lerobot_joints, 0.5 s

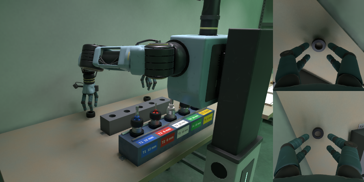R joints 86 35 -96 64 90 -81 -140, 587 -245 100, 0 0 -100, -98 18 0, 46, tips 19 -31 131, 19 31 131, -19 31 131, -19 -30 131. L joints 88 20 -111 51 -78 72 -20, 604 186 61, 0 0 -100, 64 -77 0, 47, tips 19 31 131, 19 -32 132, -19 -32 131, -19 31 131. Torso joints 703. Base. Camera -341 689 490, 71 -63 -31, -66 -75 2
{"right_j1.pos": 85.6, "right_j2.pos": 34.7, "right_j3.pos": -96.0, "right_j4.pos": 64.2, "right_j5.pos": 90.4, "right_j6.pos": -80.6, "right_j7.pos": -140.3, "right_grip.pos": 41, "right_thumb_x.pos": 18.5, "right_thumb_y.pos": -31.3, "right_thumb_z.pos": 130.9, "right_index_x.pos": 18.6, "right_index_y.pos": 31.0, "right_index_z.pos": 131.1, "right_middle_x.pos": -18.6, "right_middle_y.pos": 30.8, "right_middle_z.pos": 130.9, "right_ring_x.pos": -18.6, "right_ring_y.pos": -30.4, "right_ring_z.pos": 130.8, "left_j1.pos": 87.9, "left_j2.pos": 20.0, "left_j3.pos": -111.1, "left_j4.pos": 51.3, "left_j5.pos": -77.6, "left_j6.pos": 71.6, "left_j7.pos": -20.5, "left_grip.pos": 42, "left_thumb_x.pos": 18.7, "left_thumb_y.pos": 31.5, "left_thumb_z.pos": 131.4, "left_index_x.pos": 18.6, "left_index_y.pos": -31.6, "left_index_z.pos": 131.5, "left_middle_x.pos": -18.6, "left_middle_y.pos": -31.6, "left_middle_z.pos": 131.3, "left_ring_x.pos": -18.6, "left_ring_y.pos": 31.4, "left_ring_z.pos": 131.3, "t1.pos": 703.5, "forward.pos": 0.0, "left.pos": 0.0, "turn_left.pos": 0.0}

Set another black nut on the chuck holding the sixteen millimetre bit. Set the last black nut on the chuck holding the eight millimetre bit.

{"right_j1.pos": 85.5, "right_j2.pos": 34.7, "right_j3.pos": -96.0, "right_j4.pos": 64.1, "right_j5.pos": 90.4, "right_j6.pos": -80.6, "right_j7.pos": -140.3, "right_grip.pos": 41, "right_thumb_x.pos": 18.5, "right_thumb_y.pos": -31.4, "right_thumb_z.pos": 130.9, "right_index_x.pos": 18.6, "right_index_y.pos": 31.0, "right_index_z.pos": 131.1, "right_middle_x.pos": -18.6, "right_middle_y.pos": 30.5, "right_middle_z.pos": 130.9, "right_ring_x.pos": -18.6, "right_ring_y.pos": -30.7, "right_ring_z.pos": 130.8, "left_j1.pos": 87.9, "left_j2.pos": 20.0, "left_j3.pos": -111.1, "left_j4.pos": 51.4, "left_j5.pos": -77.6, "left_j6.pos": 71.6, "left_j7.pos": -20.3, "left_grip.pos": 41, "left_thumb_x.pos": 18.7, "left_thumb_y.pos": 31.3, "left_thumb_z.pos": 131.3, "left_index_x.pos": 18.6, "left_index_y.pos": -31.3, "left_index_z.pos": 131.5, "left_middle_x.pos": -18.6, "left_middle_y.pos": -31.6, "left_middle_z.pos": 131.2, "left_ring_x.pos": -18.6, "left_ring_y.pos": 31.1, "left_ring_z.pos": 131.2, "t1.pos": 703.5, "forward.pos": 0.2, "left.pos": 0.0, "turn_left.pos": 0.0}
